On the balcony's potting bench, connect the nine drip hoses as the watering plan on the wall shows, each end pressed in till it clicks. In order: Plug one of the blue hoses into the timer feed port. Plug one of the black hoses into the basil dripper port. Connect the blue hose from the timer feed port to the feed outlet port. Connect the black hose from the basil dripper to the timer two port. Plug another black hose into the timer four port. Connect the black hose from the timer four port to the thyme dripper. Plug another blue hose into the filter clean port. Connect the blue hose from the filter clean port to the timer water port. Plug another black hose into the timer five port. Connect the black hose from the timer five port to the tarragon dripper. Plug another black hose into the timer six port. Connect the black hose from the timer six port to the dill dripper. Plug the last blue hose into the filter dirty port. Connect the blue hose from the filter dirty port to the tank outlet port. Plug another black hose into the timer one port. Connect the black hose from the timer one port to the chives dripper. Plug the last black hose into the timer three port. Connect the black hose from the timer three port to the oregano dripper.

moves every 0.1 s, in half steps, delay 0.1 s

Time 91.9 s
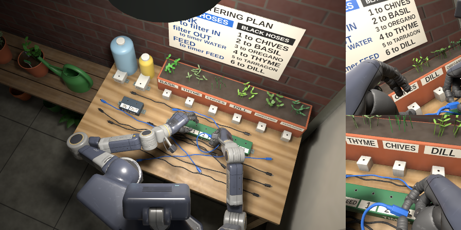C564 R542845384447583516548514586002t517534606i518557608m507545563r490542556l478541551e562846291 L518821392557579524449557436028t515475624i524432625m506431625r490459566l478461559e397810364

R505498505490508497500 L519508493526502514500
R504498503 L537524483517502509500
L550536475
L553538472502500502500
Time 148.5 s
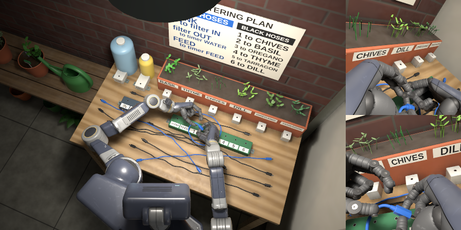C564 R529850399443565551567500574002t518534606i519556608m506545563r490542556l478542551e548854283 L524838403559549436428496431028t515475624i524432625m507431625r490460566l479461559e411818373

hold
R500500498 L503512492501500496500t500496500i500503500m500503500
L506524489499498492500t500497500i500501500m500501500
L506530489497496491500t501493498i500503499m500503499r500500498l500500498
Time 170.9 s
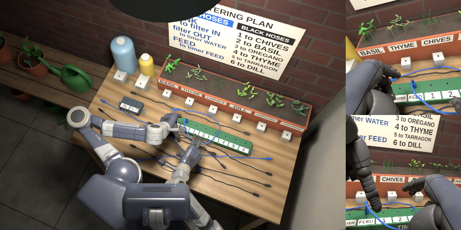C564 R512833370492574566571458556096t515488623i524604625m506607625r490540566l479539560e540857277 L504828390537593497493500400072t515512623i515395624m506456574r490460566l479461560e405780379

Re531488525
Re536486528
Re540482532
R501498496e543478537
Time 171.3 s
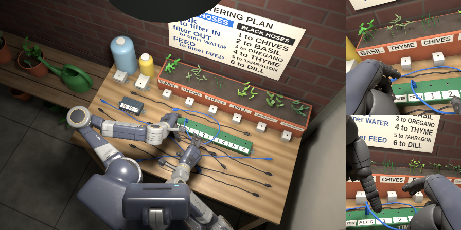C564 R512833371492574566571457556096t515488623i524604625m506607625r490540566l479539560e546855282 L504828390537593497493500400072t515512623i515395624m506456574r490460566l479461560e405780379

Re545472539
Re546466541
Re546460543
Re546456545
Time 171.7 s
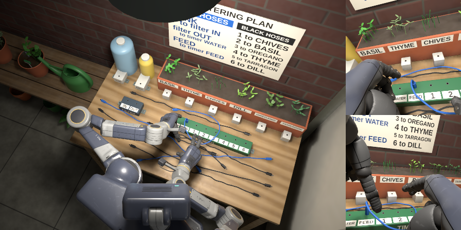C564 R512833371492574567571457556096t515488623i524604625m506607625r490540566l479539560e556849290 L504828390537593497493500400072t515512623i515395624m506456574r490460566l479461560e405780379

Re544450545
Re536450542
hold
Re507490509
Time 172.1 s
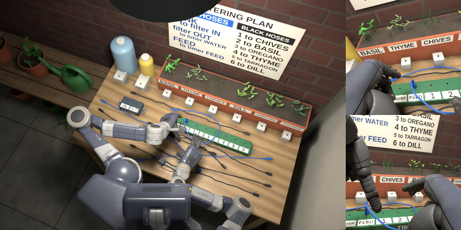C564 R512833371493574567571457556096t515488623i524604625m506607625r490540566l479539560e565839300 L504828390537593497493500400072t515512623i515395624m506456574r490460566l479461560e405780379

hold
hold
hold
B500503504
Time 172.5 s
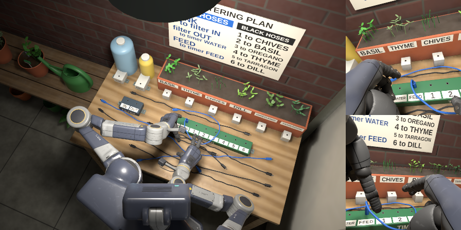C564 R512833371492574566571458556096t515488623i524604625m506607625r490540566l479539560e566837301 L504828390537593497493500400072t515512623i515395624m506456574r490460566l479461560e405780379

B500511512
B499521522
B499531531
B498540540
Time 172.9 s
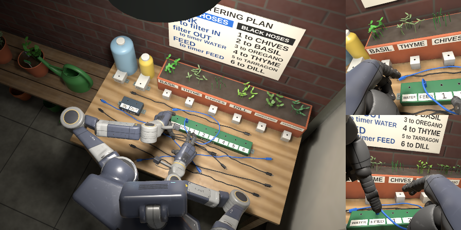C564 R504833375489574566569458559096t515488623i524604625m506607625r490540566l479539560e561837307 L494828394537593499498500400072t515512623i515395624m506456574r490460566l479461560e398780378

B497547548
B497552554
B497555558
B496558561
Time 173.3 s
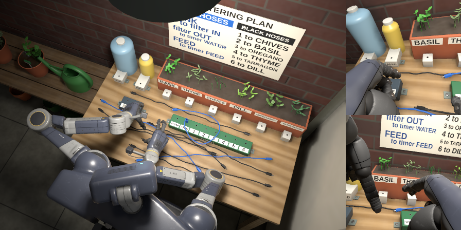C564 R463833391478574563557458570096t515488623i524604625m506607625r490540566l479539560e531837335 L450828408537593506515500401072t515512623i515395624m506456574r490460566l479461560e357780374

B495559562
B496558561
B496555558
B497551553
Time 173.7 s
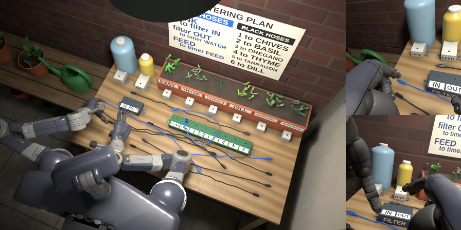C564 R424833398468575558544457579096t515488623i524604625m506607625r490540566l479539560e505837352 L408828413536593512531500405072t515512623i515395624m506456574r490460566l479461560e327780366

B498544546
B498537539
B498529530
B499520521
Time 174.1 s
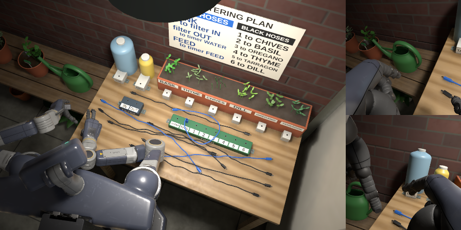C564 R392833399460575553533458584096t515488623i524604625m506607625r490540566l479539560e476837365 L374828411534593516544500410072t515512623i515395624m506456574r490460566l479461560e298780354

B500509511
L506498499
hold
hold
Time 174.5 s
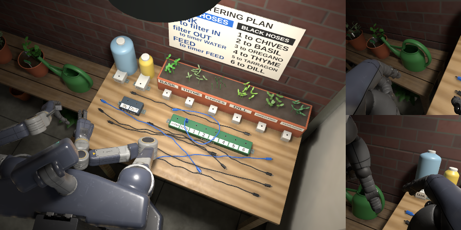C564 R386833399458574552531458585096t515488623i524604625m506607625r490540566l479539560e468838368 L368828410533593517547500412072t515512623i515395624m506456574r490460566l479461560e291780349

hold
hold
hold
hold
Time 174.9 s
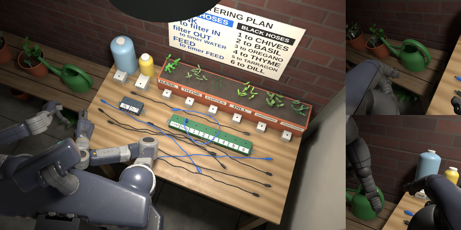C564 R385833399458574552531457585096t515488623i524604625m506607625r490540566l479539560e468837368 L368828410533593517547500412072t515512623i515395624m506456574r490460566l479461560e291780349

hold
R520498503499500504500t500507501i500496500m500495500 L528500514499502504500t500496501i500505501
R535500509497500508500t500514501i500489500m500488500 L554502532497504508500t500489501i500512501
R550500518496498514500t500514501m500488500 L574504548497504510500t500486501i500512501e564482613
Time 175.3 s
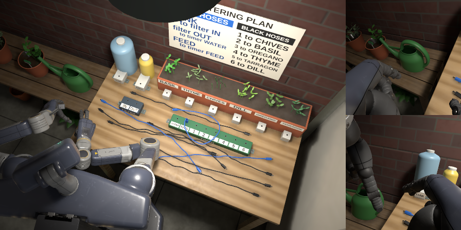C564 R389833400456574552532459586091t515494624i523598627m506601625r490540566l479539560e472839366 L373828414531594516545500411064t515507624i515401625m506456574r490460566l479461560e295779359

R559500521496498516500i500494499m500488500 L583504553496504512500t500488498i500513494e582482614
R563500522496498516500t500504500i500492499m500488500 L587504554496506512500t500490493i500513487e592490603
R562498520496498516500i500488500m500488500e578506455 L585504551496506512500t500488485i501512483e592490587
R562500520494500515500t499503499i500489500m500488500e574504455 L583504551496504512500t500490485i501510488e594492575
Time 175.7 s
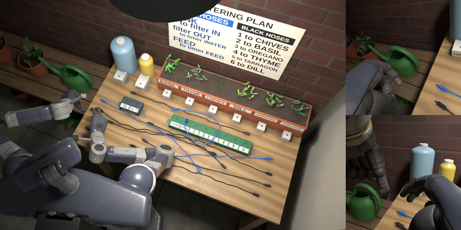C564 R400833405448570548535466587068t515505625i523588625m506587625r490540566l479539560e485841360 L389830425524596512542500409041t515493620i515418616m506456574r490460566l479461560e308776377

R561500522494500515500t500510500i500488500m500488500e571502448 L583504553496504512500t501489489i501510495e598496563
R563500522496498516500t500511500i500488500m500488500e569498444 L585504553496506512500t501488495i501510499e597500553
R565500522496498516500t500510500i500490500m500495500e567492444 L585504553496506512500t501490498i500505500e599502543
R565500522495500517500t500510500m500495500e561484445 L585506553496506512500t500497499i500504500e600504535
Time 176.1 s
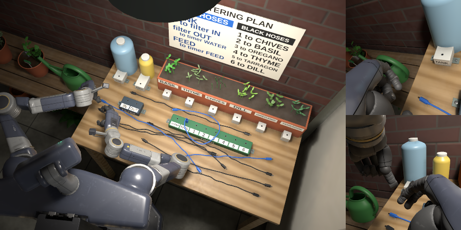C564 R413833410439566545537474589044t515513625i523572626m506572625r490540566l479539560e501842349 L407831438515599507539500408020t516478607i517431608m506456574r490460566l479461560e330775392

R563500522495500517500t500510500 L583508553497506510500t500501500i500502500e601506528
R561502522496498516500t500502499i500497499m500497499r500500499l500500499 L581518551497504510500t500501500e602514520
R561504524494498513500t500506499i500496499m500495499r500500497l500500498 L577528550498504510500t501497500e601520511
R561510524494500515500t500501500i500499500m500499500r499500500l501500500 L570544547498506510500t500498500
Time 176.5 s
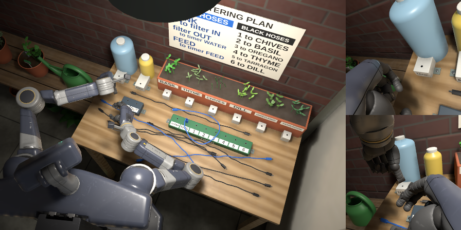C564 R427833415431559541539482590032t515522624i523567625m506569625r490540566l479539559e515838336 L425834450507600503535500406017t517476606i517433608m506456574r490460566l479461560e353776399

R559516523496500516500t500506499i500499500m500499500r499500500l501500500 L560560542497504508500t500498499i500503499m500500499r500500499l500499499
R556524521496498514500t500501500i500502500m500502500r500500502l500500501 L546574531499502506500t500498500i500501500m499500500r499500500l500499500
R552530518496498514500i500502500m500501500e530466464 L535582524501502504500i500502499m500500499
R544534515496500512500 L524586518500502502500i500499500m500500501r500500501
